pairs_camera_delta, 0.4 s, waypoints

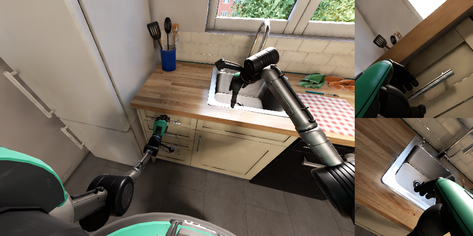R 235 -93 573, 0 69 73, 25 -71 66, 96, tips 15 -12 123, 21 106 124, 4 106 125, -13 107 122, -28 104 102. L -64 32 847, 21 -18 96, -15 97 21, 36, tips 15 -21 125, 21 -72 125, 4 -72 125, -12 -73 122, -27 -75 109. Base. Head 14 46. Camera 678, 0 -68 -73

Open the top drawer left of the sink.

R: position x=+0 y=+0 z=+0 | L: position x=+1 y=-2 z=+10 thumb thumb_x=+0 thumb_y=+0 thumb_z=+0 index index_x=+0 index_y=+0 index_z=+0 middle middle_x=+0 middle_y=+0 middle_z=+0 ring ring_x=+0 ring_y=+0 ring_z=+0 little little_x=+0 little_y=+0 little_z=+0 | base forward=+0 left=+0 turn_left=+0.0
